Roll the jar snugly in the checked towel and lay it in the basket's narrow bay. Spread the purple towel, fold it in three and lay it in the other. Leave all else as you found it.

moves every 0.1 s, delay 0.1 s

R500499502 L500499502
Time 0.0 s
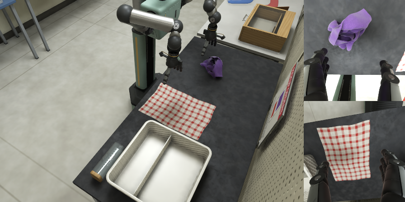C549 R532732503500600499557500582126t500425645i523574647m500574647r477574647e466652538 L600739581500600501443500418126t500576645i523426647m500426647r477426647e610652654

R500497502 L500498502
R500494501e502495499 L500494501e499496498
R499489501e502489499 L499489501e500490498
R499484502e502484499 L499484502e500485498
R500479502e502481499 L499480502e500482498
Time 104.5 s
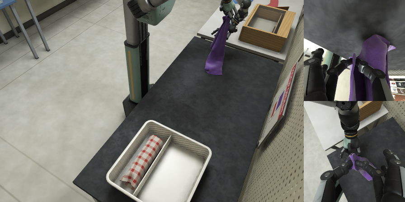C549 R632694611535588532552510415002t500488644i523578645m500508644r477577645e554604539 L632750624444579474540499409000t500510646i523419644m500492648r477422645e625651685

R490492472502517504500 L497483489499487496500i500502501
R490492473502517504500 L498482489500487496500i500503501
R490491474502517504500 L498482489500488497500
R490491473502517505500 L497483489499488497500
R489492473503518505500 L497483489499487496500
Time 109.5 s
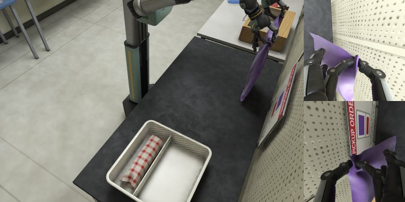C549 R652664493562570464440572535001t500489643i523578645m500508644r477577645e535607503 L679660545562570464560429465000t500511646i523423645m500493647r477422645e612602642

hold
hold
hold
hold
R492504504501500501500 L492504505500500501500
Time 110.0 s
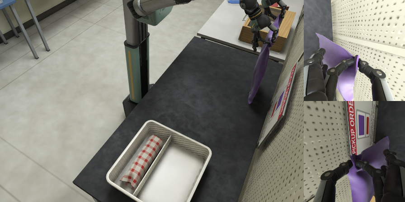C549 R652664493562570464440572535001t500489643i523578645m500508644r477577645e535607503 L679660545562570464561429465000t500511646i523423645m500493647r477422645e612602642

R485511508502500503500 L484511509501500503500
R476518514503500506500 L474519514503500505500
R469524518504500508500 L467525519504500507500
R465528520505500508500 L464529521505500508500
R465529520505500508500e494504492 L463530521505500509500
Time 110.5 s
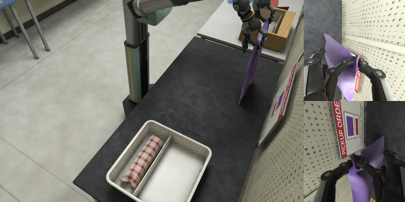C549 R641674499555577468433564539001t500489643i523578645m500508645r477577645e532608500 L667670552556576467566436462000t500511646i523423645m500493647r477422645e613602646

R466530520504498508500e496504494 L463532520505500508500
R467531520503497508500 L464533520505500507500
R467533519501495508500 L465533520504500507500
R468533518500493508500 L466534520503500506500e505508505
R469534518500492508500 L466536520503500505500e505508503
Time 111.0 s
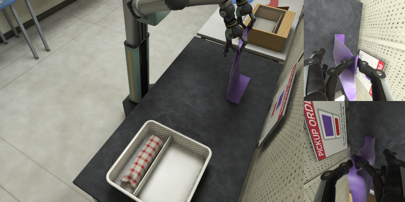C549 R623692510545586475423552537001t500489643i523578645m500508645r477577645e528610495 L647688562545586474574448457000t500511646i523423645m500493647r477422645e616606652

R469534518500491507500 L466536519503500505500
R470535518499490507500 L466537518503500505500
R471535518498490507500 L467537518503500505500
R470536518498490507500e505511497 L468537519503500505500
R470536518499489506500e505512498 L468537519502500504500
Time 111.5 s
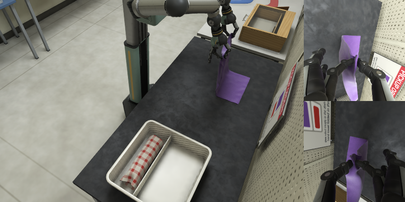C549 R607712520537591480411541521002t500489643i523578645m500508645r477577645e528616491 L629709573537590478578457455000t500511646i523423645m500493647r477422645e619612653

R471535519499489506500 L467537519502500504500
R470535518499490507500 L467537519503501504500e506516490
R470535518498490507500 L467537518503501504500e505517487
R471534518498489506500t500509496 L468536518503500504500e505520485
R472534518499488506500 L468536518502500504500e505523485
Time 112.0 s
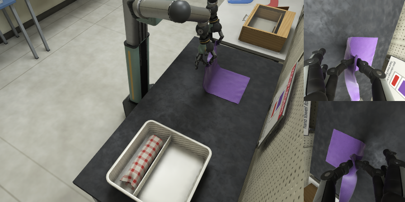C549 R590732530530594484405530502002t500489643i523578645m500508645r477577645e532623491 L611729583530594482581465452000t500511646i523423645m500493647r477422645e623620648

R472532517499487506500 L469534518502500504500
R472531517498487505500 L469533517502500504500
R473530517498486505500 L470532517502500503500
R474529517498485505500 L471532516502500503500
R475527516498485505500 L471531516502500503500
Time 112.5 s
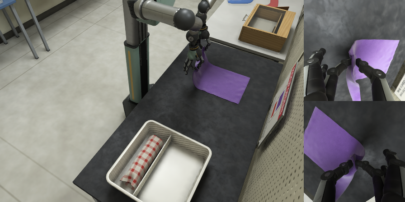C549 R576750539523596487405520476001t500489643i523578645m500508645r477577645e539634493 L595748592524596486583473451000t500510646i523423645m500493647r477422645e625634639

R475526516498484504500 L472530516501500503500
R475527516498483504500e506531502 L472530516501500502500e500537489
R475526516498483505500e505533502 L472529516502500502500e498543493
R476525515498484505500e506528505 L473527515502500503500e496538495
R476523515498484504500e502531503 L473525515501500503500t500486494e494530492
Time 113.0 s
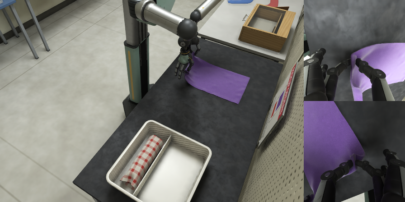C549 R562765548518598490415510448001t500489643i523578645m500508645r477577645e544648495 L579765600519598489584479451000t500510646i523423645m500493647r477422645e624653631

R476520515499483504500e499530501 L475522515501500502500e493526491
R477517514499483504500e499525501 L476518513502500502500
R478515514499483504500e496528501 L477516512502500503500
R483511511499487503500e496523501 L482512510
R489507507500492502500e498511503 L489507507
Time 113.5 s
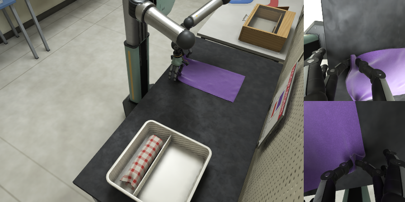C549 R550775555513599492435503424001t500489643i523578645m500508645r477577645e544664497 L567776608514599492585484450000t500510646i523423645m500493647r477422645e621668626

R494503504500496501500 L494503504
hold
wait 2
Lt500487494i500499499m500518491r500499499
L498499501t500496497i500490495m500507496r500490495
L497499502t500508499i500486492m500492499r500486492
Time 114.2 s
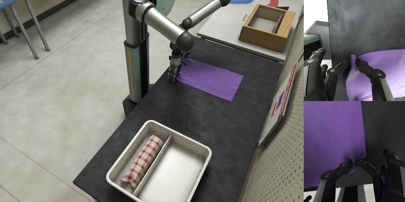C549 R548776556513599493439502421001t500489643i523578645m500508645r477577645e544667498 L565777609514599492585484450000t500510646i523423645m500493647r477422645e620671625

L496499502t500514499i500481488m500485499r500481489
L496499502t500515499i500486491m500483499r500484489
L497499502500500501500t500510500i500490493m500488500r500488491
L497496502501500502500i500494495m500495500
Rm500485493 L496492502502500503500t500501500i500496496
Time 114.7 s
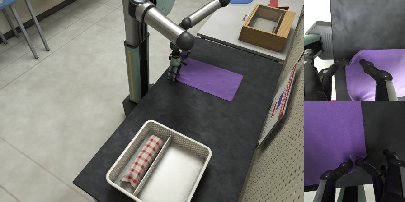C549 R548776556513599493439502421001t500489643i523578645m500508645r477577645e544667498 L563777609513599492585485450028t500523645i523402633m500478646r477401632e619671625

Rt500504498i500506497m500492496r500507497 L496487502503500504500
Rt500494501i500516491m500505500r500516491 L496482502504500506500
Rt500487502i500519489m500514502 L496480502504500507500i500499500
R499498501t500486502i500516489m500515502r500513491 L497480501504501507500
R499493501t500489501i500511491r500512491 L500481500503504505500
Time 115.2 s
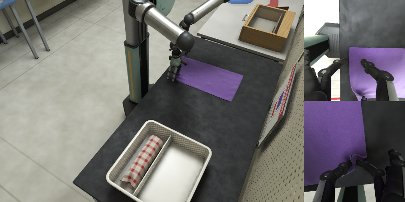C549 R548776556513599493439502421010t500485644i523591638m500512645r477589639e544667498 L562769611504600498586496449030t500525645i523397629m500477646r477398629e622664629

R498486501t500495500i500505496m500505500 L505482497502508503500
R497478501i500503498r500506495 L510483494501512501500
R497473502r500503497 L514484492499516499500
R497475502499499500500i500504496 L513487493499518498500
R495481502500499501500 L509492495499519499500e501485504
